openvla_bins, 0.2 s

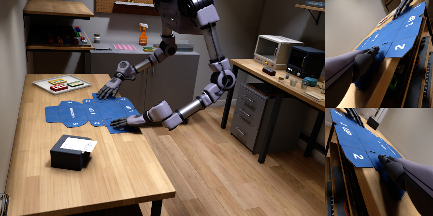R -303 -45 1765, -20 95 23, -42 12 -90, 31, tips 55 104 75, 30 144 96, 5 156 99, -20 145 97, -44 120 88. L -148 127 1416, -30 85 44, 89 41 -19, 31, tips 55 -104 74, 30 -144 96, 5 -156 99, -20 -145 97, -44 -120 88. Base. Camera 1485, 11 -91 -40

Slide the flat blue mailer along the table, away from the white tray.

139 128 131 128 129 128 42 128 128 128 128 128 129 128 127 129 128 128 128 128 128 128 137 128 130 128 130 128 42 128 128 128 128 128 128 128 129 129 128 129 128 128 128 128 128 128 128
